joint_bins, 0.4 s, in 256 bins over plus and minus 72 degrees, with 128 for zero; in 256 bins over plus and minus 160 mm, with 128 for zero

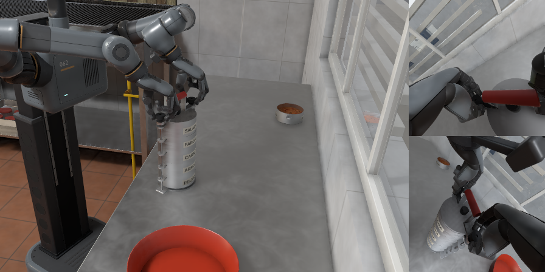R joints 127 77 -112 116 112 -42 17, 572 -112 268, 0 0 -100, 76 66 0, 22, tips 17 27 123, 25 67 124, 6 65 124, -13 40 66. L joints 104 47 -74 86 -108 100 -91, 579 35 268, 0 0 -100, -85 -53 0, 19, tips 16 -29 123, 25 -64 124, 6 -66 124, -13 -40 64. Torso joints 670. Base. Camera 1217 -935 764, -45 75 -47, 85 53 3

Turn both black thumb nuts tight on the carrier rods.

142 123 112 138 96 125 193 10 131 146 118 127 117 124 128 118 124 128 128 124 114 147 138 141 138 90 64 11 128 129 128 128 129 128 128 128 128 128 128 125 129 128 128 128
